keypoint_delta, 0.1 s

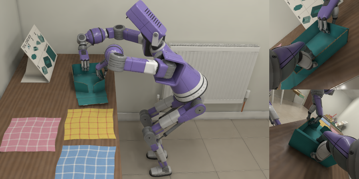R -292 1010 1833, 4 99 -14, 25 -15 -96, 9, tips 15 38 122, 21 61 124, 4 62 124, -13 62 121. L -162 990 1700, 12 99 2, 99 -12 9, 0, tips 15 -40 124, 19 -53 124, 3 -51 125, -12 -48 121. Base. Camera 1051, 3 54 84, 100 -6 0

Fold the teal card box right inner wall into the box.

R498504506507498478503498495t504522490i499486495m500494498r501495499 L499506500501500499501500499t501470485i501515493m501506497r500505497 B500500500
